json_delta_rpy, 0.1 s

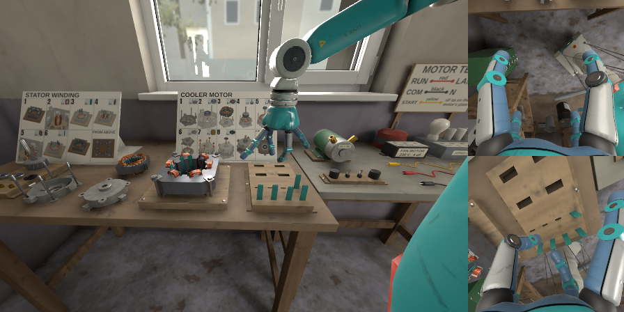R 352 -392 108, 0 0 -100, -92 40 0, 25, tips 0 -19 123, 96 0 109, 0 19 123, -93 0 111. L 464 168 419, 0 0 -100, 0 -100 0, 126, tips 0 73 123, 73 0 123, 0 -73 123, -73 0 123. Head -41 26. Camera 145 -61 289, 67 -59 -44, -66 -75 0

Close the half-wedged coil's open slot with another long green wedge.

{"right": {"position": {"x": -15.3, "y": -14.2, "z": -7.1}, "rotation": {"roll": 0.0, "pitch": -0.1, "yaw": -5.6}, "grip": 0.19}}
